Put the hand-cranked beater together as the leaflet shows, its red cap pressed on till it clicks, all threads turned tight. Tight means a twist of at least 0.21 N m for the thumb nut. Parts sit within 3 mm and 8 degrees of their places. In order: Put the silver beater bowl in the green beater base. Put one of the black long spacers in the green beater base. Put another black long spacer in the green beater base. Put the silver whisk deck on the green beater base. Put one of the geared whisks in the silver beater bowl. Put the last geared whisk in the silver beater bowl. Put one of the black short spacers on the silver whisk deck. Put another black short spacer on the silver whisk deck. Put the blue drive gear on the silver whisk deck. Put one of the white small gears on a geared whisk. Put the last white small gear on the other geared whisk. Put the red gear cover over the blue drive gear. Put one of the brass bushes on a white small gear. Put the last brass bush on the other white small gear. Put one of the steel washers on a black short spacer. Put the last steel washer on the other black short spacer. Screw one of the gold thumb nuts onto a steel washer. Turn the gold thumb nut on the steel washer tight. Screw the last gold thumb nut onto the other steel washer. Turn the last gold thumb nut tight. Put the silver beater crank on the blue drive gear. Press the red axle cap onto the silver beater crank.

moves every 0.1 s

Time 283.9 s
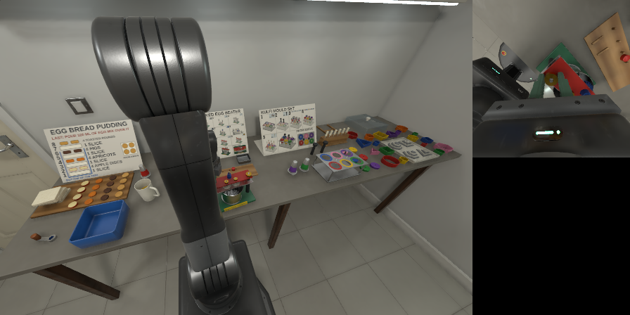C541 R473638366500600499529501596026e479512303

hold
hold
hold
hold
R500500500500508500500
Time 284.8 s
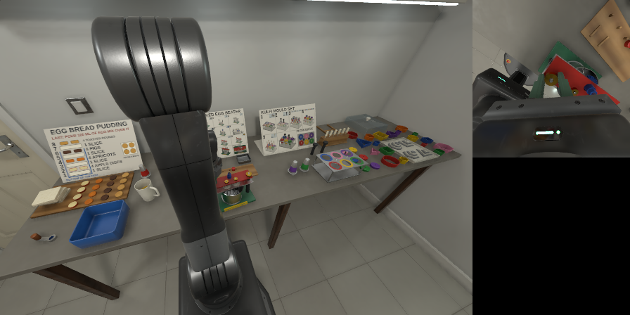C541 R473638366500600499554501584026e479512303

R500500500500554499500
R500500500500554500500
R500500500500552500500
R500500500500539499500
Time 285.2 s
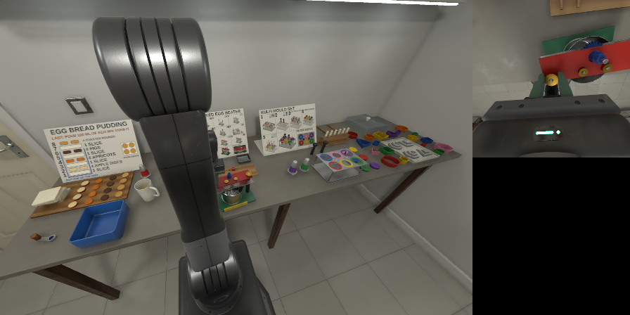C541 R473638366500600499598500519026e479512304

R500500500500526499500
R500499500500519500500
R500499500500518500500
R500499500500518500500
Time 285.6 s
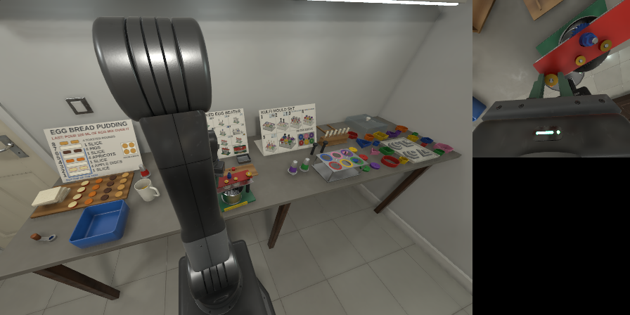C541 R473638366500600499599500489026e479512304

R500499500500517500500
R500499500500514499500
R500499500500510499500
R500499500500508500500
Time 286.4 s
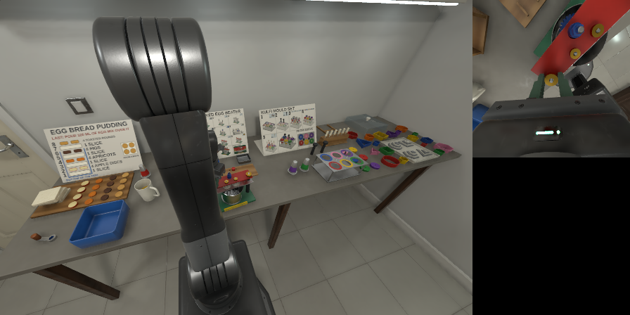C541 R474638366500600499593500463026e479512304

hold
hold
R500500499500514500500
R500500499500527500500
R500500499500521500500
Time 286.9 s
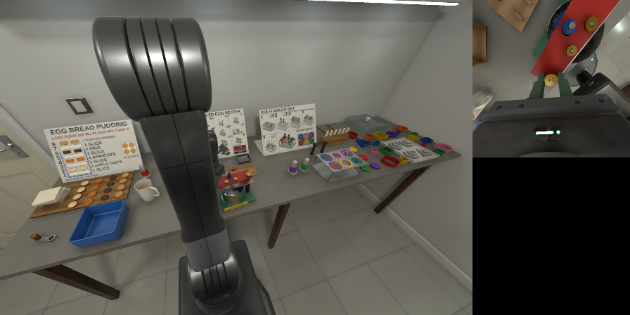C541 R474638366500600499587500451026e479512304

hold
hold
R500500500500501500515
hold
hold
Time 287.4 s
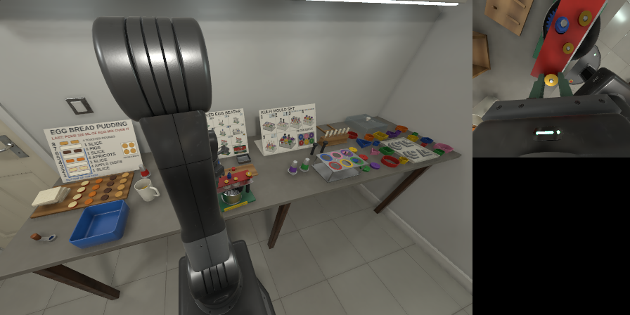C541 R474638366500600500581500441026e479512304

hold
hold
hold
hold
hold
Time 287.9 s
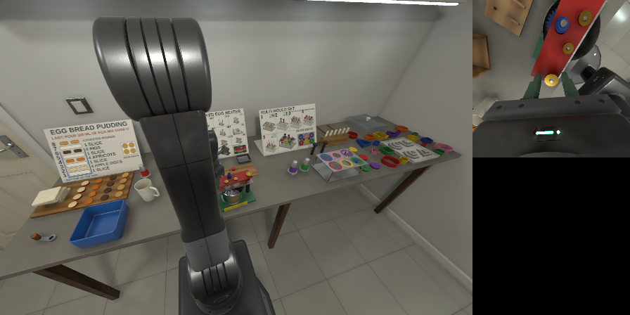C541 R474638366500600499581500441041e479512304

R500492499
R497484498
R483480495500501500500
R467481491500502500500
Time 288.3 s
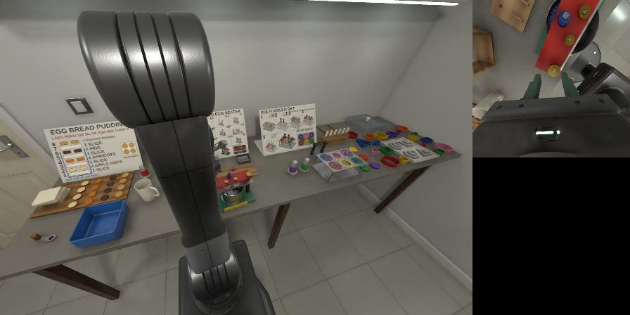C541 R468632365500600500580500440041e481511299

R456487488500503500500
R450495486500503500500
R447499486500503500500
R447500485500503501500
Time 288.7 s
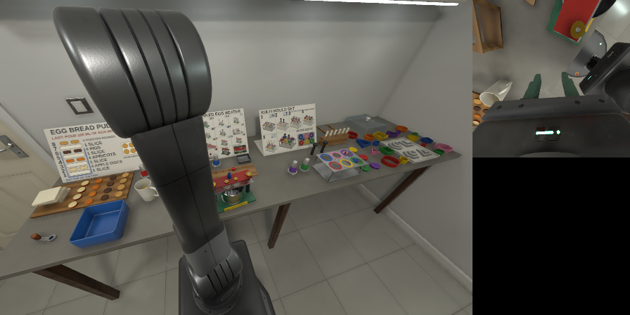C541 R447629359501600500577499436041e479511295

R447500485499503501500
R447501485499503501500
R447501486500503501500
R447500486500503501500
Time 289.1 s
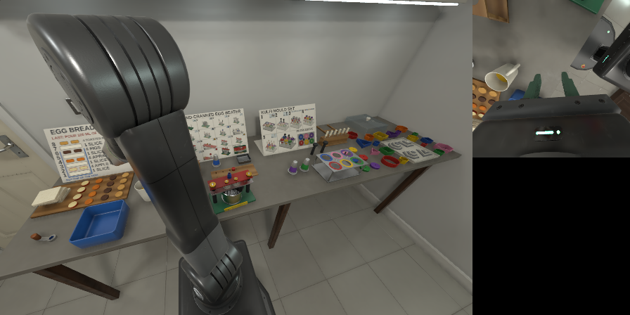C541 R427629353501600500575499434041e472512297

R447500485500503501500
R447501485500503501500
R447500486499503501500
R447500486499503501500
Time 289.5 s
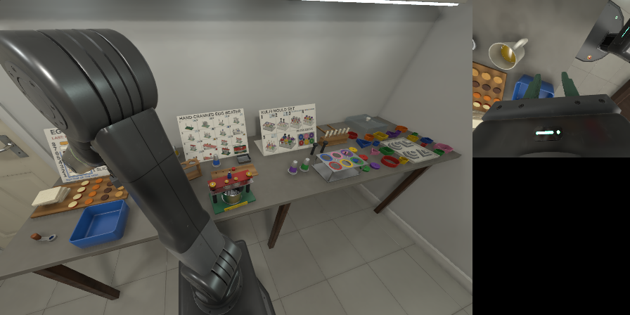C541 R401629345501600500571499430041e461514299

R448500486500503501500
R448500485500503501500
R448500485500503501500
R448500486500503501500
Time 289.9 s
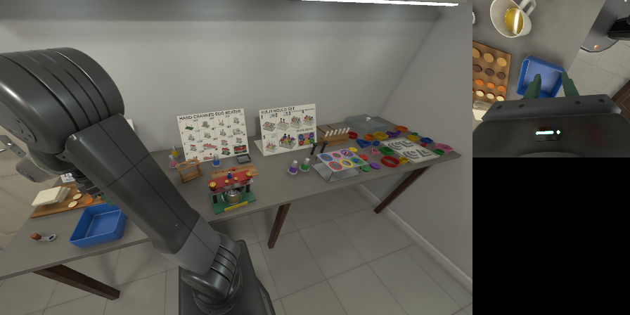C541 R381629339500600500568500427041e447518300

R448500486499503500500
R448500486499503500500
R448500486500503501500
R449500486500503501500
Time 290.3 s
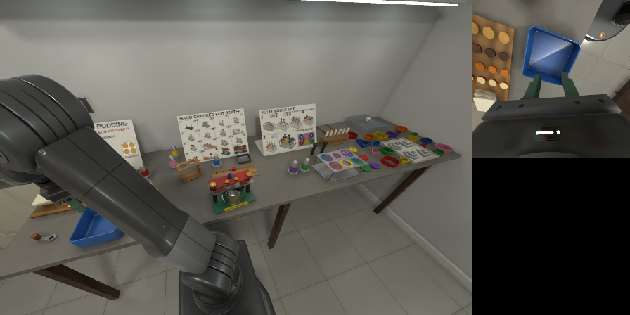C541 R358629333501600500565499424041e432526299

R449500485500503501500
R449500485500503501500
R449503486500503501500
R450507486500503501500
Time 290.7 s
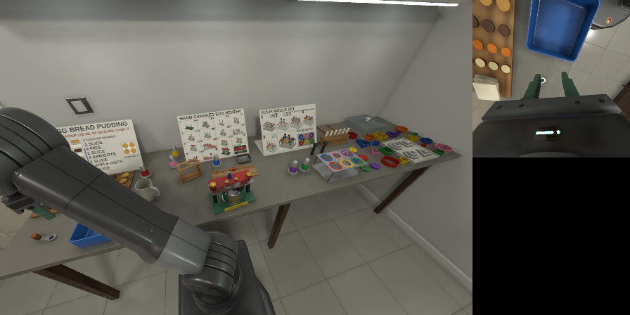C541 R333631325500600500561500421041e417536297

R451513486500502500500
R454520487500502500500
R460529489500502501500
R468536491500502501500
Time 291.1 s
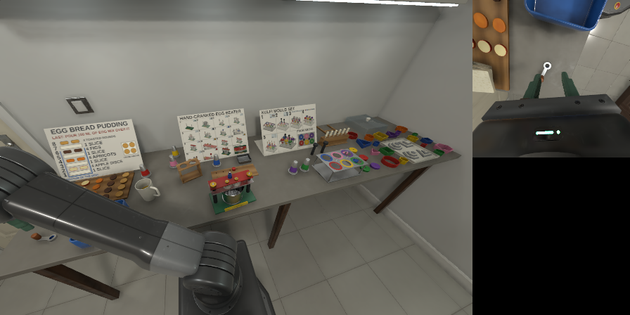C541 R314641319501600500558499419041e401553295

R478540494
R487540496500501501500
R495531498
R499520499
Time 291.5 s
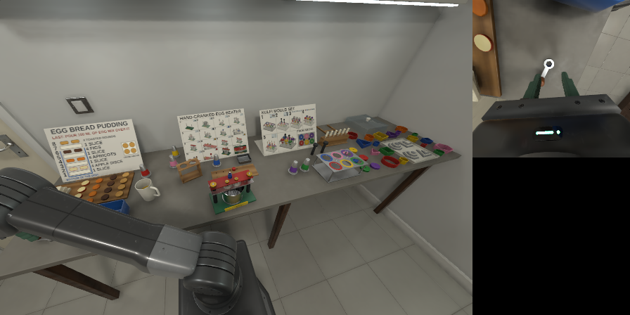C541 R309657318500600500557500418041e393565295

R501509499
hold
R501499500
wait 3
R502499500
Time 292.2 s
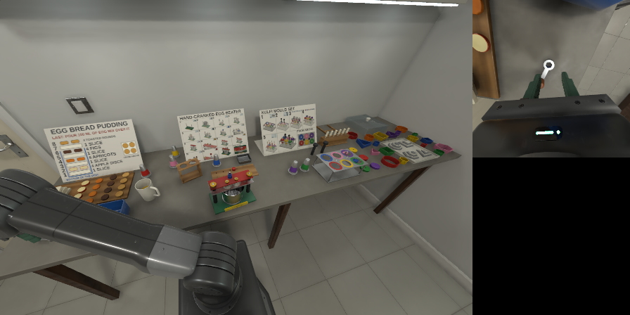C541 R308658318500600500557500418041e392566295

R502498500
R502498500
hold
hold
hold
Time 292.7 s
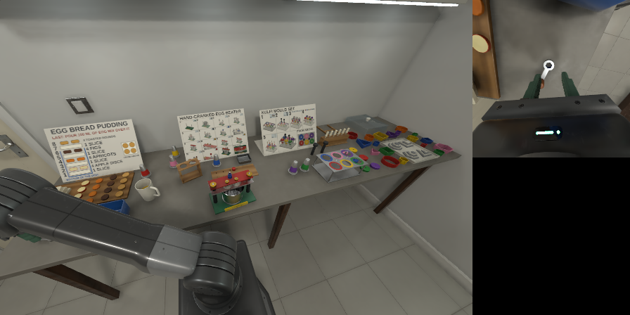C541 R309658318500600500557500418041e392566295

R502505501
R503512502
R503520505
R504524506
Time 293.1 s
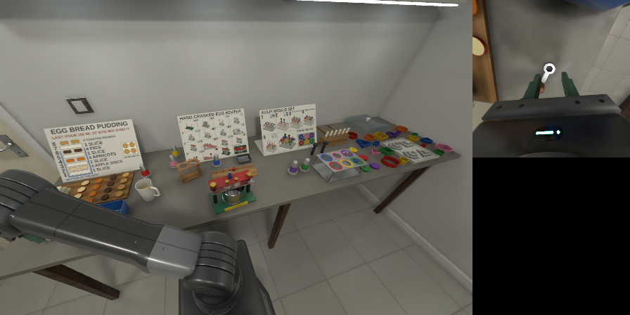C541 R309663319500600500557500418041e391568296

R503521504
R502515501
R501508500
R501504500
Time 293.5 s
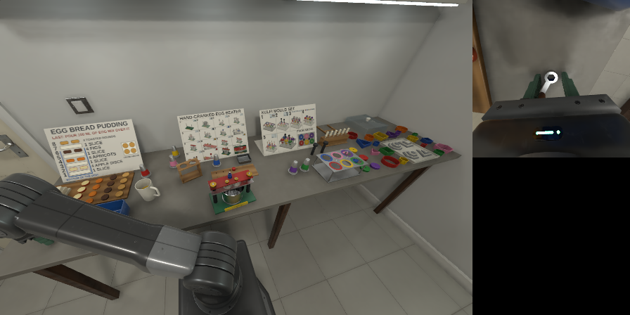C541 R310670320500600500557500418041e390571296

R501502500
hold
hold
R502499499500500500460
hold
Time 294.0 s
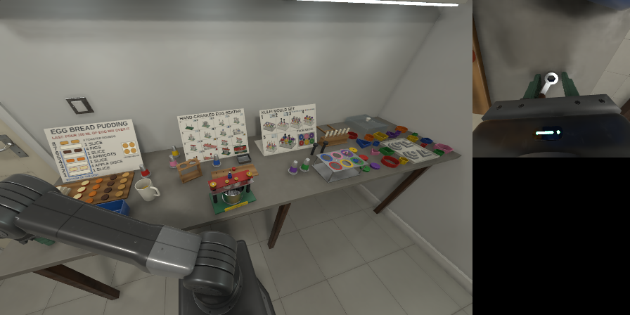C541 R310671320500600500557500418041e390571296

hold
hold
hold
R501499500
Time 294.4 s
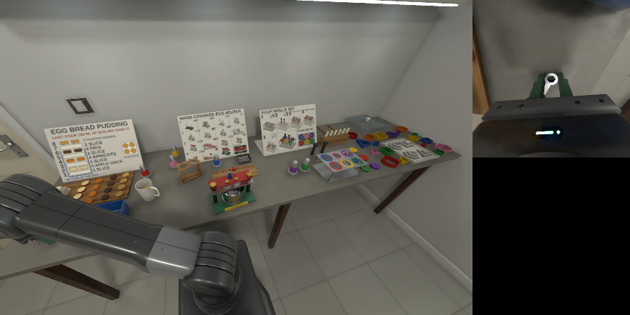C541 R310671320500600500557500418026e390571296

hold
hold
R501491500
R501481500
R502466500
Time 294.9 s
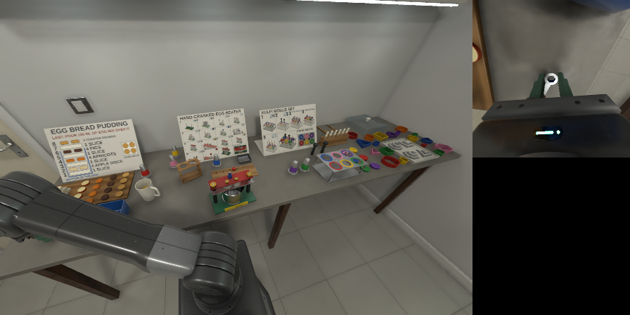C541 R310668320500600500557500418026e391570296

R503453501500499500500
R510445502500495500500
R518443505500491500500
R529446508500485500500
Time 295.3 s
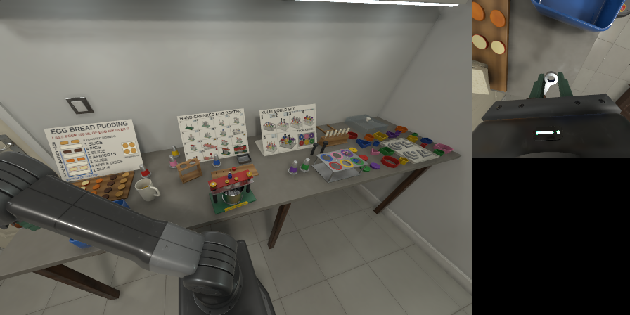C541 R315643322499600500565500424026e398557296

R539452512500479500500
R549462514500474500500
R556471516500470499500
R561480518500467499500
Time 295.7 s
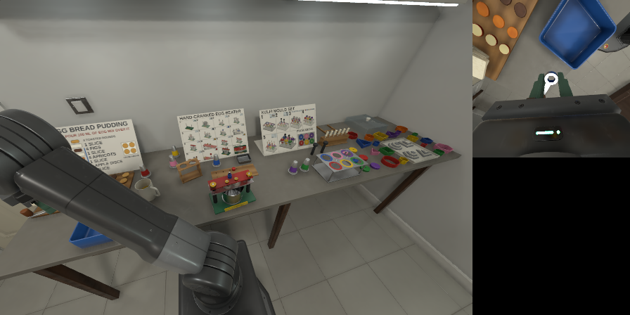C541 R333629328499600500587500451026e416538298

R564487519500466499500
R566493520500465500500
R567497521500464500500
R568499521501464499500
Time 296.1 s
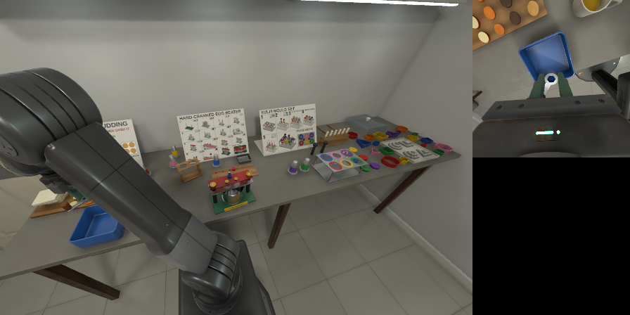C541 R365625338499600499600501509026e435524300

R568500520501464499500
R568500520500464499500
R567499520500464499500
R567499521500464500500
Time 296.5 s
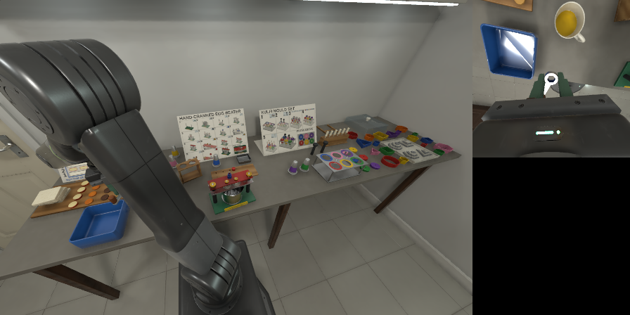C541 R393625348500600500580500559026e453516301

R568500521500463500500
R568500521501463499500
R567500520501464499500
R567500520501464499500
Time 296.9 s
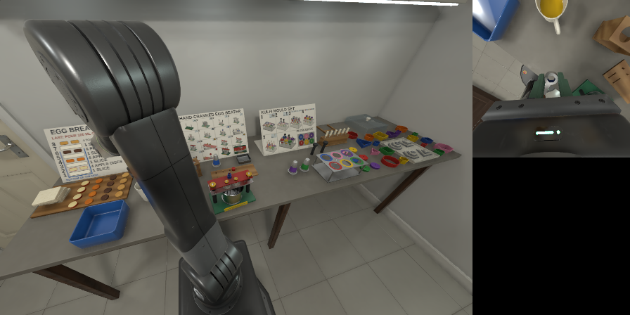C541 R422625357499600500537501593026e468512299

R568500521501464499500
R568500521500464499500
R567500521500464499500
R567500521501464499500
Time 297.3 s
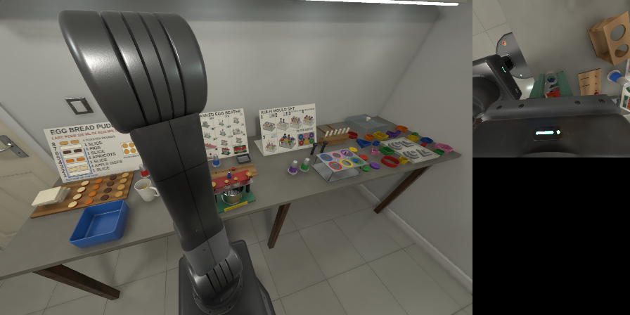C541 R451625366499600500484500599026e478511298

R567499522501464499500
R566499522501464499500
R564500521500465499500
R557501518500469499500
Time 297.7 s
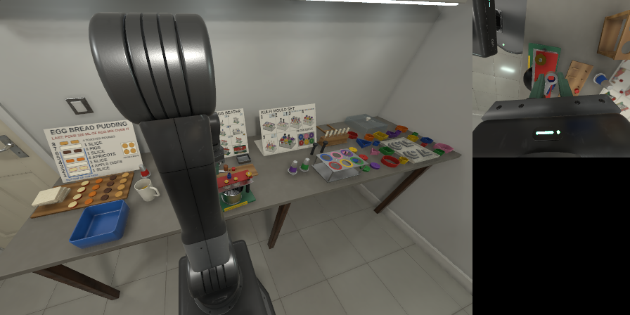C541 R475625375499600500441500580026e481511301

R547501515501474499500
R533502511501482499500
R520502507500490499500
R509502503500496499500
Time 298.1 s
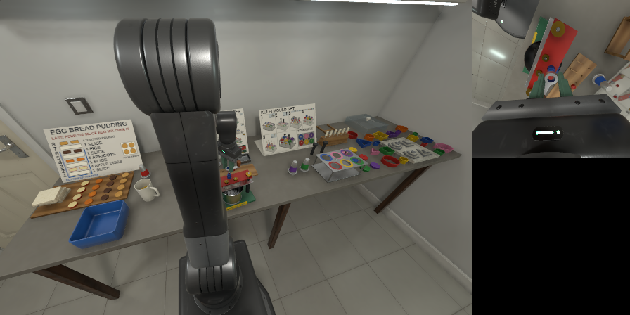C541 R491626380499600500420500560026e483512306

hold
hold
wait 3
R499500500
R498500500
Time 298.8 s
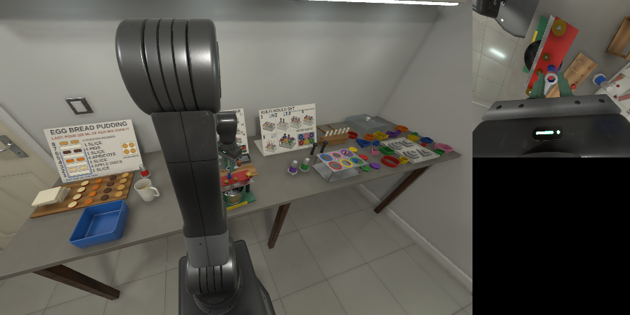C541 R491626380500600500420500560026e483512306

hold
hold
hold
R500504499
R500509499
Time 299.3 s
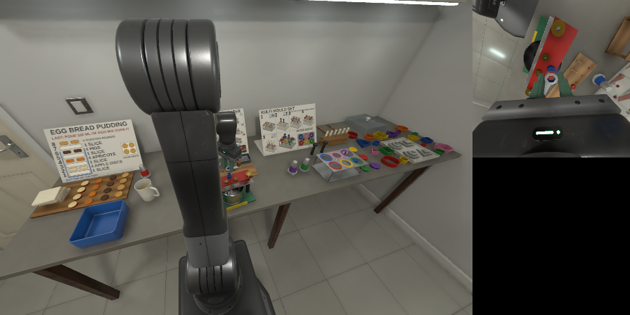C541 R491627380500600500420500560026e483512307

R500511500
R501511499
R501511499
R500510500
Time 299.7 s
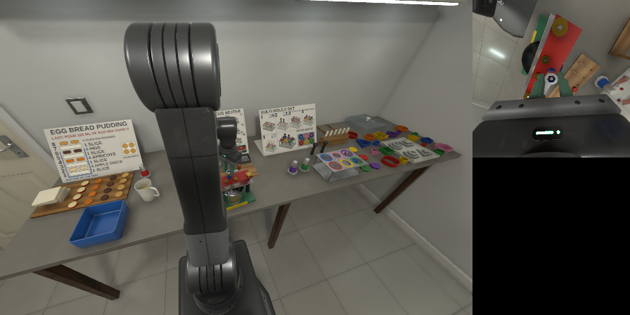C541 R491632380500600500420500560026e483513310

R500506500
hold
hold
R500499500
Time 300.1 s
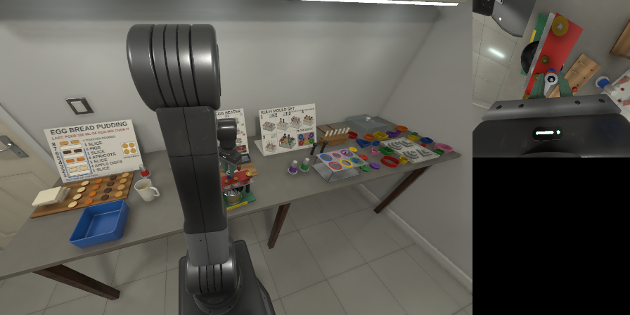C541 R491633380500600500420500560026e483513311

R500497500
R500500500
R500503500
R500503500
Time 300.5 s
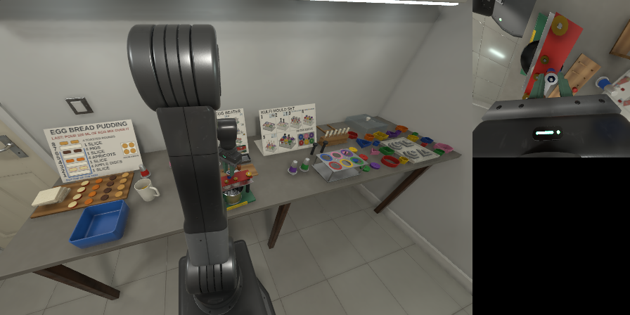C541 R491633380500600500420500560026e483513311

hold
R500500499
hold
R500500499
R500503499
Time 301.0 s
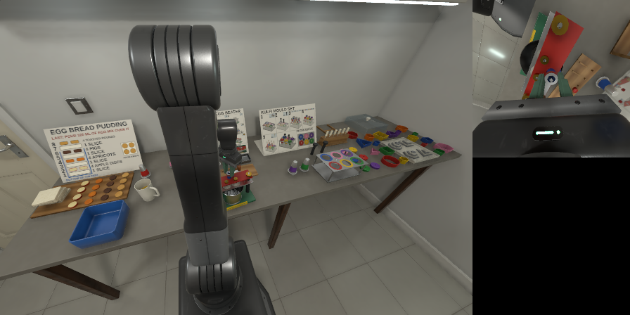C541 R491634380500600500420500560026e483513312

R500505499
R500504499
hold
hold
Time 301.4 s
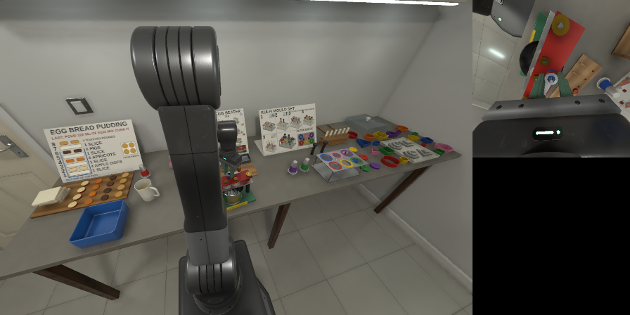C541 R491635380500600500420500560026e483514313

hold
R500500500500499500515
hold
hold
hold
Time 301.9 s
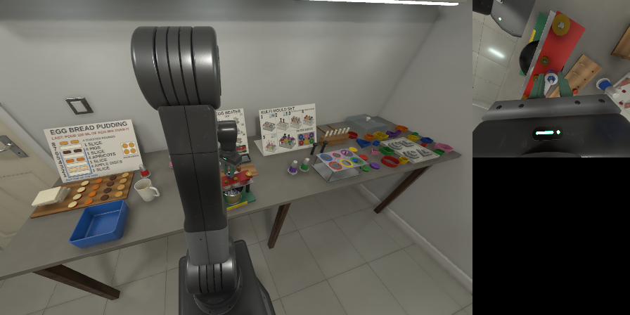C541 R491635380500600500419500559026e483514313

hold
hold
R500495499
R500489499
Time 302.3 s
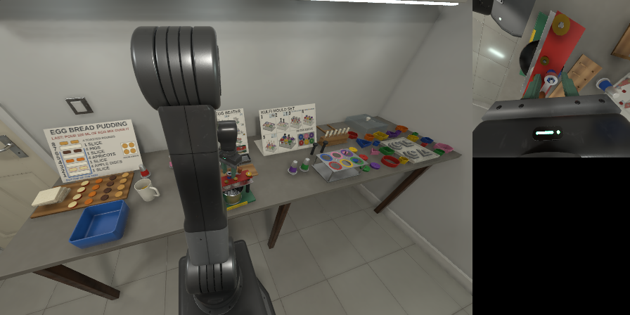C541 R491635380500600500419500559041e483514312

R500484504500504500495
R501483514500510500500
R502487523500515500500
R502494527500517500500
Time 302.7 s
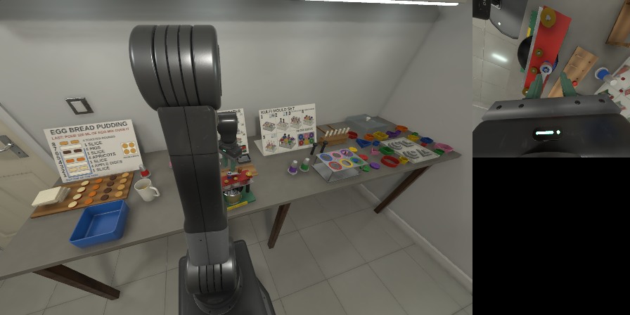C541 R491628386500600500428500569036e483514313

R502498528500518500500
R503500527500518500500
R503502527501518500500
R502503528501519499500
